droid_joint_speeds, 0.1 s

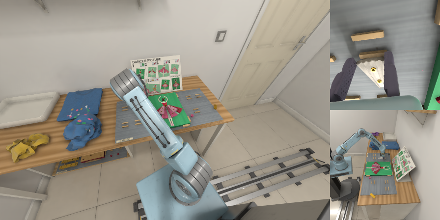R joints -19 51 -28 89 21 48 156, 660 18 30, 12 0 -99, -20 -98 -2, 47. Torso joints 458. Base. Camera 9 146 665, 59 -33 -73, -49 -87 0

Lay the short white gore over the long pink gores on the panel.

[0.01, -0.04, -0.02, -0.07, -0.11, 0.22, -0.02, 0.37, 0.000, 0.000, 0.000, 0.00]
